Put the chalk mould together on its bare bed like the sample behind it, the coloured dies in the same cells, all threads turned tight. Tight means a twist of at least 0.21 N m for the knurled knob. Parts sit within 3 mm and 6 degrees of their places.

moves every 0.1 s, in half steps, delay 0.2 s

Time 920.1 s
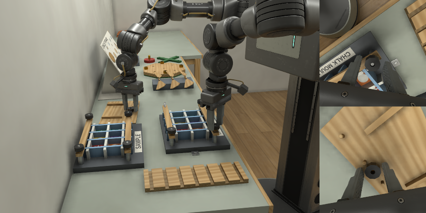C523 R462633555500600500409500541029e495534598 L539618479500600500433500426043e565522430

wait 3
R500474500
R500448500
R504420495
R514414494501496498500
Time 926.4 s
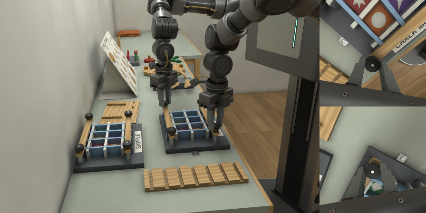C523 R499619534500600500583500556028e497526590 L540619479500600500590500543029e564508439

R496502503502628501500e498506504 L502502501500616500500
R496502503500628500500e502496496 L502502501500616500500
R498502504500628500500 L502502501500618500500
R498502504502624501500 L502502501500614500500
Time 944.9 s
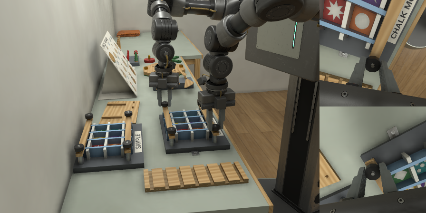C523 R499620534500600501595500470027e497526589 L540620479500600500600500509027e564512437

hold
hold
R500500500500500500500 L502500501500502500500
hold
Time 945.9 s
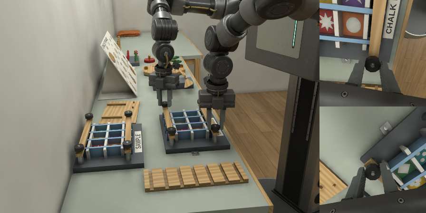C523 R498620534500600501591500459040e497526589 L540620479500600500600500495040e564511437

R500498500 L500498500
R500482500500502500500 L500486500
R497460501 L501466498
R493434523e507448535 L514440480
R489416555500500500540e515422561 L533420456500500500540
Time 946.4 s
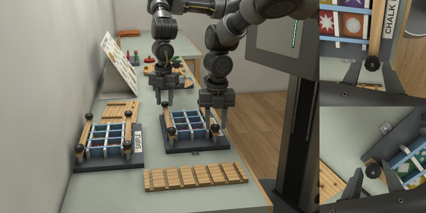C523 R498617534500600501591500458040e497524590 L540617479500600500600500495040e565509437

R485410582e519422588 L550408435
R484412592500500500500e524434596 L558408426
R484428583e524452587 L553424433
R487446563e526452562 L539442448
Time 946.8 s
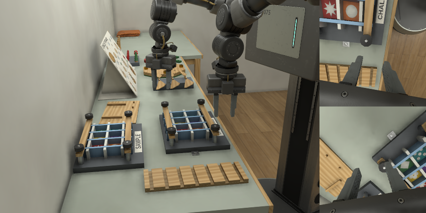C523 R495600548500600500591500458062e501510605 L548600468500600500600500495040e579496426

R491470536e520464532 L522466469
R495488515e511480510
hold
hold
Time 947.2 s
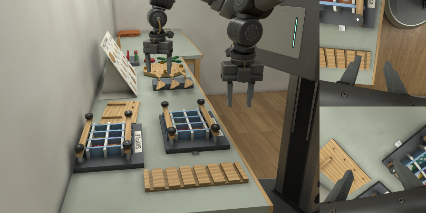C523 R494593557500600500591500458080e505503614 L554592461500600500600500495060e589490420

hold
hold
hold
hold
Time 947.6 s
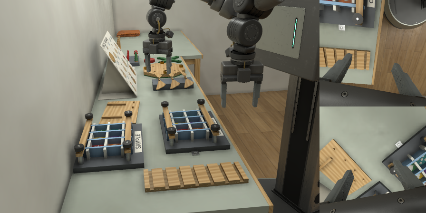C523 R493593557500600500591500458080e504503613 L554592461500600500600500495080e589490421

hold
hold
hold
hold
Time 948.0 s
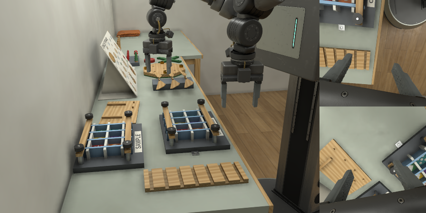C523 R493593557500600500591500458080e504503613 L553592461500600500600500495080e589490421

hold
hold
hold
hold
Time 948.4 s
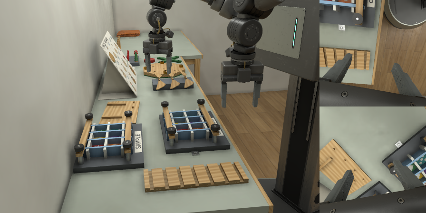C523 R493593557500600500591500458080e504503613 L554592461500600500600500495080e589490421

done
